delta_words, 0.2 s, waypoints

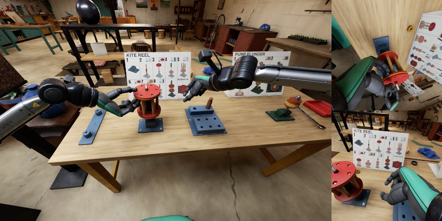R 89 272 384, -53 85 5, 9 0 100, 12, tips 16 28 125, 16 66 125, 6 43 74, -10 41 66, -21 40 60. L -114 250 354, 81 -3 59, -5 -100 2, 32, tips 15 -23 124, 24 -70 125, 6 -70 125, -10 -40 65, -21 -39 59. Base. Head -5 32. Camera 1248, 1 68 74, 100 -2 0

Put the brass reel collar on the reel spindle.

R close 1t500500500i500500500m500500499r500500500l500501499 L left 3 near 3 tipaway 0 open 1t500500500i500500500m500499500r500500501l501500500 B500500500 E501499
